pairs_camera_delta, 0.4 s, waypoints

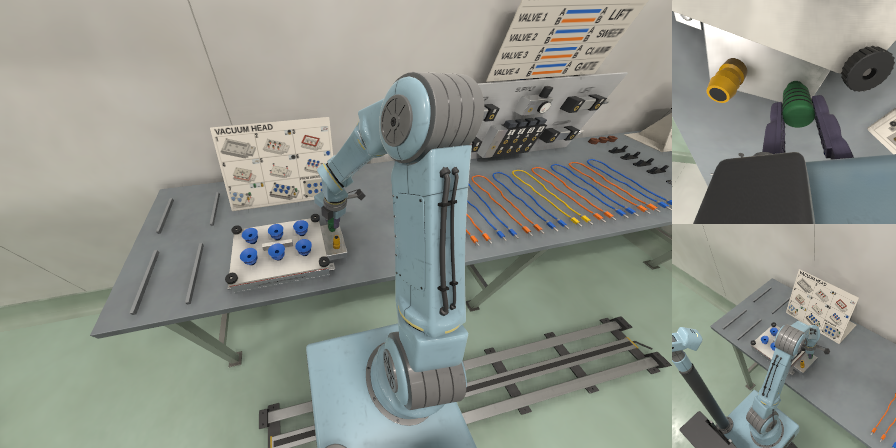R -2 -1 735, 0 66 75, -69 -54 48, 28. Base. Camera 625, 0 -66 -75

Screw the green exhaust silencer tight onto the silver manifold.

position x=-8 y=+4 z=-1 rotation rx=+0.0 ry=+24.4 rz=+27.6 grip=-10 | base forward=+0 left=+1 turn_left=+0.0
